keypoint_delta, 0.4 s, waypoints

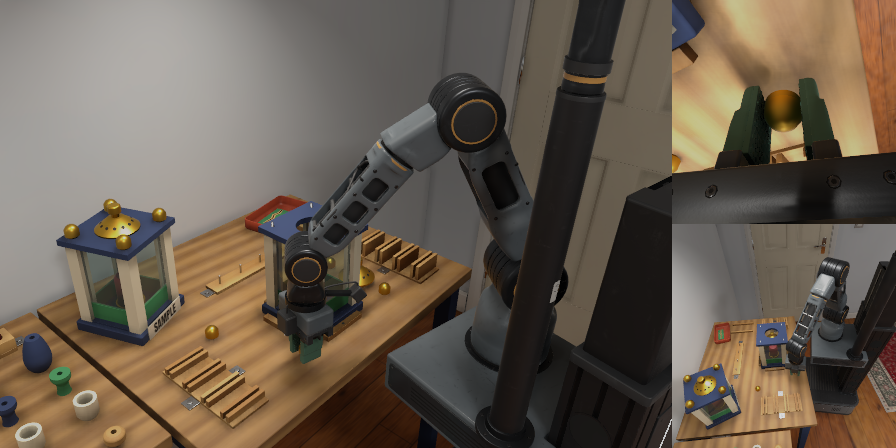R -39 689 801, -1 100 0, 58 0 -81, 25. Base. Camera 1516, 1 48 88, 100 -2 0

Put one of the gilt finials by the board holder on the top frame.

R571410512506499465495499533 B500500500
